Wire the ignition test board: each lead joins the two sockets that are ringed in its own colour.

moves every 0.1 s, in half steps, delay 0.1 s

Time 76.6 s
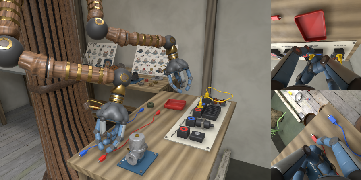C520 R464618424474586455544552573000t500533616i517500678m501492651r483500678e387520430 L561600531524593472496530595000t500468617i520500679m500509651r480500679e450510522

R499510503490500507500 L426498441546540504500e425500502
R499510503489500505500 L424502442546542504500t500498505e431502505
R499510503489502505500t500501504 L422506442546540504500e438504511
R498510501489502505500 L423510444544538503500e444508514
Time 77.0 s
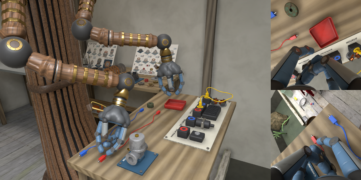C520 R463621424469580449542560569000t500533617i517500678m501492651r483500678e393522432 L544600519517599500526496597000t500468616i520500679m500509651r480500679e431510522

R498510501491500504500 L422514447539536503500e454508516
R499510503t500502505 L429518455535530503500e465508515
R499508503498500501500 L438518464528522502500t500498504e477506512
R498506501 L449518474516514501500e484504508
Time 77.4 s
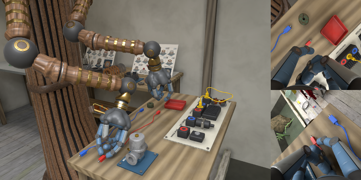C520 R463623423466577445540564565000t500533616i517500678m501492651r483500678e397523435 L528604509519595524548470582000t500468617i520500679m500509651r480500679e419512526

R501504502 L458516478507508501500e487500504
R501502502 L469514486503504501500
R499502503r499500501 L478510491t500498505
Rt500502504i501502501r499501502 L489504496
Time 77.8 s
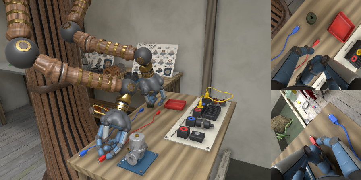C520 R463624423466577445540564565000t500532617i517499678m501492651r483499678e398523436 L519607504520594528553465577000t500468616i520500679m500509651r480500679e415513528

Ri501503502r498502503
Ri501505502r497504503
Rt500502505i502506502r496505502
Ri487504496r511504496 Lt500498504
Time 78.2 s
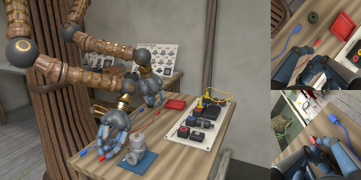C520 R463624423466576445540564565000t500533616i517499679m501492651r484499679e398523436 L519608504520594528553466578000t500468617i520500679m500509651r480500679e414513528

Ri479502487r521502487
hold
Ri491501493r511501492
Lt500498505
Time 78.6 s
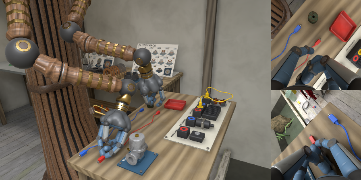C520 R463624423466577445540564565000t500533617i510500676m501492651r491500676e398523436 L519608504520594528553466578000t500468616i520500679m500509651r480500679e414513528

Rt500502504r510502494
Ri491502495
hold
hold
Lt500498504
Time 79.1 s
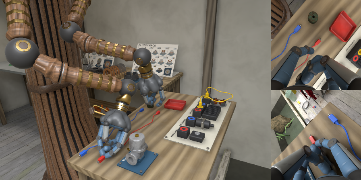C520 R463624423466577445540564565000t500533616i510500676m501492651r491500676e398523436 L519608504520594528553466578000t500468617i520500679m500509651r480500679e414513528

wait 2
Rt500501505i487500492r513500492
Ri480500486r520500486 Lt500498505
hold
Rt500502504
hold
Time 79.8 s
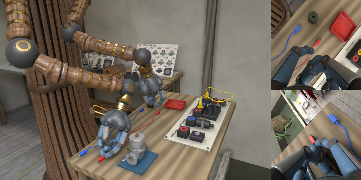C520 R463624423466577445540564565000t500532617i510500676m501492651r491500676e398523436 L519608504520594528553466578000t500468616i520500679m500509651r480500679e414513528

Rt500502505
Lt500498504
hold
hold
R498490501504500498500 L502514508
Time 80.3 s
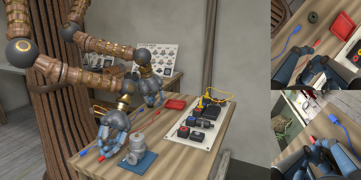C520 R463624423466577445540564565000t500533616i510500676m501492651r491500676e398523436 L519608504520594528553466578000t500468616i520500679m500509651r480500679e414513528

R498480501507500496500 L502530513504500498500t500498505
R498476501513500491500 L503536514512500492500
R499476503522500487500 L504536512518500487500
R500476500526500485500 L503536510523500484500
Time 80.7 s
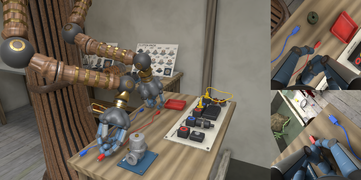C520 R463621423469581450542559569000t500533617i510500676m501492651r491500676e393522433 L519613506522592532552461576000t500468616i520500679m500509651r480500679e416516530

R500476500528500484500 L500534509527500482500
R501478502524500486500 L500532509525500483500t500498504
R499480503517500489500 L502528508520500486500
R501482506510500493500 L502524508512500492500
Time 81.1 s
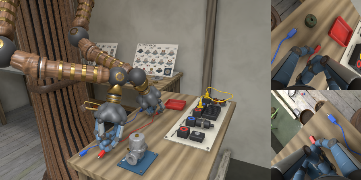C520 R463617423479592467548539579000t500533616i510500676m501492651r491500676e381520429 L520620508533581549545441566000t500468617i520500679m500509651r480500679e423520534

R503486505 L501518506
R502492504 L500510504t500498505e508496494
Le504496494
Li501497500r499497501
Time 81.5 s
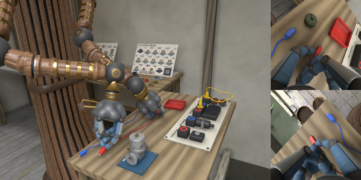C520 R464614424482594471549534580000t500533617i510500676m501492651r491500676e378519428 L521624508536576554543435563000t500468616i519501679m500509651r481501678e428521534

Li502496501r499496502
Li489497499r510496499
Li480498489r519498490
Lt500498504r517498490
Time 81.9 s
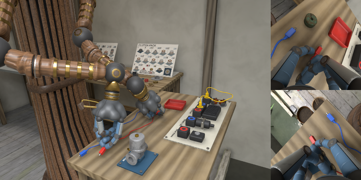C520 R464615424482594471549534580000t500533616i510500676m501492651r491500676e378519428 L521624508536576554543435563000t500468617i518501679m500509651r482501679e428521533

Li493498494r507498495
hold
Lt500498505r504497498
Li495499497r503498498
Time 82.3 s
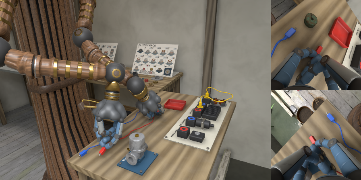C520 R464615424482594471549534580000t500533617i510500676m501492651r491500676e378519428 L521624509536576554543436563000t500468616i510500675m500509651r490500675e428521534

hold
hold
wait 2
Lt500498504i480500486r520500486
hold
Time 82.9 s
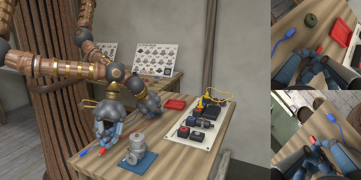C520 R464615424482594471549534580000t500533616i510500676m501492651r491500676e378519428 L521624509536576554543436563000t500468617i510500675m500509651r490500675e428521534

hold
Lt500498505
hold
hold
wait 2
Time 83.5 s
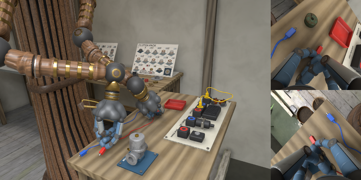C520 R464615424482594471549534580000t500533617i510500676m501492651r491500676e378519428 L521625509536577553543436563000t500468616i510500675m500509651r490501675e428521534

hold
R500480504 L498480501
R504458509 L499458498
R509442513499502498500 L501440497497498499500
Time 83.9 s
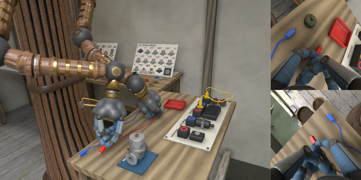C520 R464612424482594471549534580000t500533617i510500676m501492651r491500676e378519427 L521622508536577553543436563000t500468617i510500675m500509651r490500675e427521533

R516434519502506495500 L503428501493496499500e467482487
R525430523505512488500 L508422503482488495500e461476484
R531430527508518480500 L515418504472478494500e464472482
R539432534511526472500 L524416508462470492500e470470479
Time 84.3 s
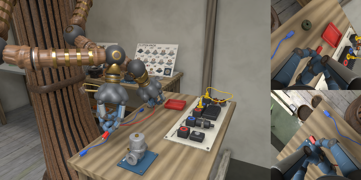C520 R469597429487596475556528578000t500533617i510500676m501492651r491500676e377517426 L522606508534581547538442572000t500468616i510500675m500509651r490500675e418517532

R548436539513532467500 L530416512454466489500e471466474
R557444543515534463500 L534420514450464489500
R560452544515534463500 L539428516450462489500
R562462543514534462500 L541440515450462489500
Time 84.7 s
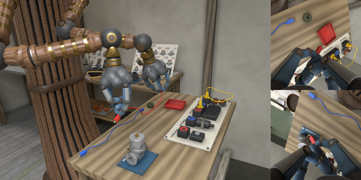C520 R481584437507599486578503563000t500533616i510500676m501492651r491500676e373523433 L529589509531592524512471595000t500468617i510500675m500509651r490500675e410510527

R564470540514536462500 L542452513448462490500
R566478539514536462500 L542464508448462490500
R568486538514534462500 L544474507449462487500e511480481
R572492538514534460500 L545484505447462488500
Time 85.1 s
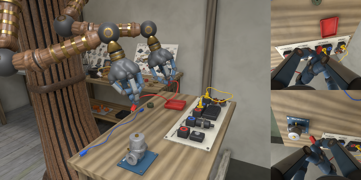C520 R496578446532594492588473539000t500533617i510500676m501492651r491500676e372533446 L539579510535594496481511598000t500468616i510500675m500509651r490500675e411505522

R577498538514534460500 L547494506447462488500
R583508537514534460500 L552506501447462488500
R588516534514536460500 L555516498447462488500
R589526532513534462500 L557526494450464489500e530516503
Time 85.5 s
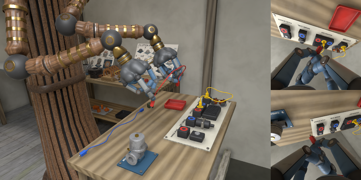C520 R515578453556582490583445511000t500533616i510500676m501492651r491500676e374542465 L551578509547584473457549576000t500468617i510500675m500509651r490500675e414503520

R588532525512532465500 L557534489453466490500e533520508
R576534514510526471500 L551538486460474491500e531524514
R562534507505520475500 L544536485470480493500e529526517
R539534503503514483500e543508608 L530530489482486495500e525524514
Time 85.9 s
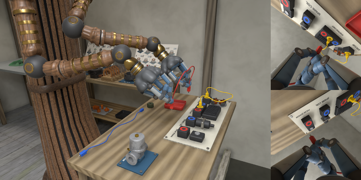C520 R534585456571569484568428488000t500533617i510500676m501492651r491500676e381547487 L564585506561569460447572545000t500468616i510500675m500509651r490500675e421507521

R523524502e553502625 L518522491492494497500e520516508
R514518502e554494605 L513518494e519510506
R517512498e549488572 L512516492e520508504
R517514503499500498500e543488550 L512516492499500498500e520508504
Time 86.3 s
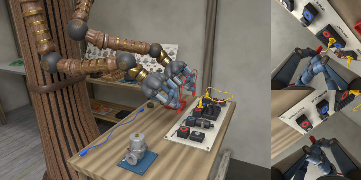C520 R540590456574565482563424484000t500533617i510500676m501492651r491500676e391547509 L569590503564566459446575538000t500468617i510500675m500509651r490500675e425510523

R516514496499502498500e540490540 L513516494
R518520496e543488532 L516520492
R519524493 L520522490498500501500
R513514496 L513514494
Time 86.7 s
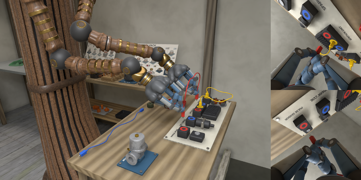C520 R544594454574565481563424484000t500533617i510500676m501492651r491500676e400545518 L572594501564565459446576537000t500468616i510500675m500509651r490500675e429512524

L502504499
R496498502
L496498502
hold
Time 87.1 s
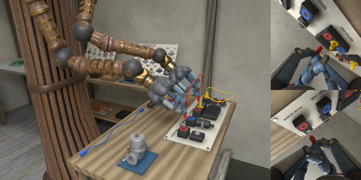C520 R546595454574565481563424484000t500533617i510500676m501492651r491500676e403544519 L574595501564565459446576537000t500468616i510500675m500509651r490500675e431513524

hold
hold
R499500503
hold
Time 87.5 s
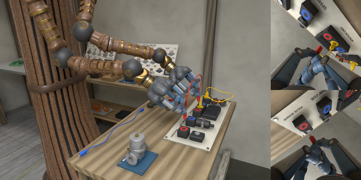C520 R546596454574565481563424484000t500533617i510500676m501492651r491500676e403544519 L574596500564565459446576537000t500468617i510500675m500509651r490500675e431513524

hold
R495510503 L496512502
R492526502 L497526504
R492532502 L497532504
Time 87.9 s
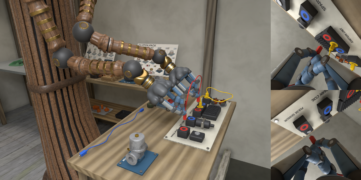C520 R545598454574565481563424484000t500533617i510500676m501492651r491500676e403544519 L573598500564565459446576537000t500468616i510500675m500509651r490500675e431513525

R493532504 L497530504
R495524503 L496526502
R496516504 L499518503
R497510504 L498510501
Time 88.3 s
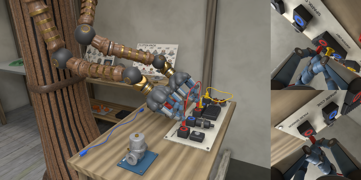C520 R544604454574565481562424484000t500533616i510500676m501492651r491500676e402545518 L573604501564565459446576537000t500468617i510500675m500509651r490500675e432517529

R499510503 L499508503
R499508503 L499508503
R496508502 L499508503
R496508502 L496510502e507502501
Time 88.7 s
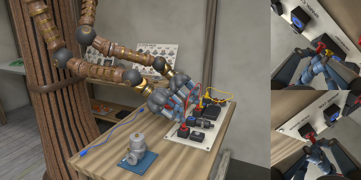C520 R544606454574565481562424484000t500533617i510501676m501492651r491501676e402544518 L573606501564565459446576537000t500468616i510500675m500509651r490500675e433518530

R496510502 L496510502e507502501
R496510502 L499508503e507502501
L501506502500500500500e506500499
L500504500
